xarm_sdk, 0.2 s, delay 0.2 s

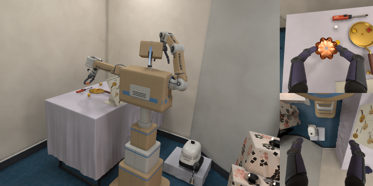R 283 34 1421, 0 0 -100, 0 100 0, 126, tips 0 -74 146, 0 74 147. L 58 768 1101, 2 59 -81, 100 -4 -1, 54, tips 0 36 146, 0 -35 146. Base. Camera -1464 -815 1765, 81 49 -33, 54 -84 6
right.set_servo_cartesian([283.4, 34.1, 1421.0, -179.9, -0.2, -180.0])
right.set_gripper_position(850)
right.move_thumb(0.0, -74.4, 146.1)
right.move_index(0.0, 73.6, 146.7)
left.set_servo_cartesian([57.5, 768.0, 1100.9, -179.5, -35.9, 87.6])
left.set_gripper_position(367)
left.move_thumb(0.0, 36.0, 146.1)
left.move_index(0.0, -35.0, 146.2)
base.move(0.0, 0.0, 0.0)

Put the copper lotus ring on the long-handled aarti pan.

right.set_servo_cartesian([283.1, 34.3, 1421.2, -179.8, 0.0, -180.0])
left.set_servo_cartesian([57.3, 768.1, 1100.8, -179.6, -35.9, 87.7])
left.set_gripper_position(269)
left.move_thumb(0.0, 30.9, 144.6)
left.move_index(0.0, -26.6, 144.7)
base.move(42.1, -1.6, 0.0)
